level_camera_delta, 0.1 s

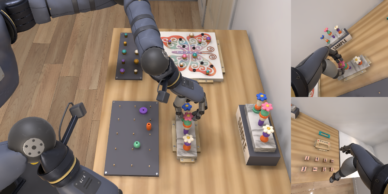R -78 647 299, 0 100 0, 91 0 -41, 96, tips 15 -12 123, 21 106 124, 4 106 125, -13 107 122, -28 104 102. L 130 787 663, 0 100 0, -100 0 0, 24, tips 15 -26 124, 24 -65 125, 6 -64 125, -9 -40 61, -21 -40 55. Camera 890, 0 73 68, 100 0 0

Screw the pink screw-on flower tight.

R500500500500500500500 L500500500500553500485t501485497i498509498m500508497r500500498l500500499
